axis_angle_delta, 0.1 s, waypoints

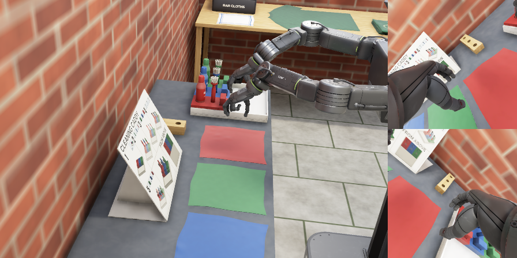R 632 -103 195, 0 0 -100, 100 0 0, 51, tips 13 8 105, 20 71 105, 5 72 105, -8 34 56, -18 33 50. L 632 102 196, 0 0 -100, -100 -1 0, 53, tips 12 -6 104, 20 -71 105, 5 -72 105, -9 -34 56, -18 -33 50. Base. Camera 633 1631 996, 9 -86 -50, -99 -13 4

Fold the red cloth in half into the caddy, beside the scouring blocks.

right position: -0.1 0.0 -6.9; rotation: 0.02 -0.32 0.95 0.6; gripper: 5.1; thumb: 0.0 0.0 0.0; index: 0.0 -0.1 0.0; middle: 0.0 -0.1 0.0; ring: 0.0 0.0 0.0; little: 0.0 0.0 0.0
left position: 0.0 -0.1 -6.9; rotation: 0.20 0.11 -0.97 0.7; gripper: 5.3; thumb: 0.0 0.0 0.0; middle: 0.0 0.0 0.0; ring: 0.0 0.0 -0.1; little: 0.1 0.0 -0.2
base: 0.0 0.1 0.0
